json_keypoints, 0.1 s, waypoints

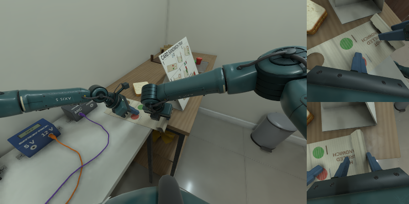R 506 10 32, 43 -18 -88, -27 -96 7, 52. L 533 138 17, 32 -58 -75, -87 -49 0, 0. Base. Head 6 40. Camera 112 8 446, 76 8 -64, 10 -99 0
{"right": {"points": [454.2, 31.9, 137.7, 515.9, 44.7, 29.4, 496.5, -24.4, 34.1]}, "left": {"points": [494.0, 208.3, 106.6, 524.1, 133.6, 17.1, 541.6, 143.3, 17.1]}, "base": [0.0, 0.0, 0.000], "head": [0.104, 0.699]}

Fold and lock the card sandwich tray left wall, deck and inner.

{"right": {"points": [455.3, 31.0, 135.7, 518.4, 47.5, 28.8, 499.1, -21.4, 30.7]}, "left": {"points": [493.3, 210.4, 93.6, 523.0, 137.6, 2.4, 540.4, 147.4, 2.4]}, "base": [0.2, 0.3, -0.001], "head": [0.102, 0.709]}
